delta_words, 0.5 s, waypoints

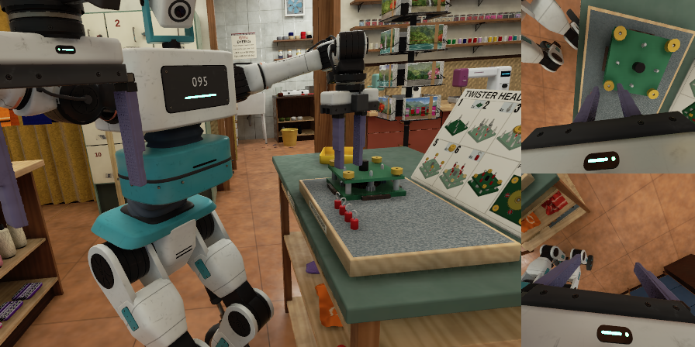R -208 115 361, 0 100 0, -57 0 -82, 128. L 198 206 774, 0 100 0, 91 0 40, 42. Base. Camera 333, -2 28 96, 100 6 0

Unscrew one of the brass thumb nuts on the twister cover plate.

R right 0 L right 2 down 1 away 3 cw 6 B500500500
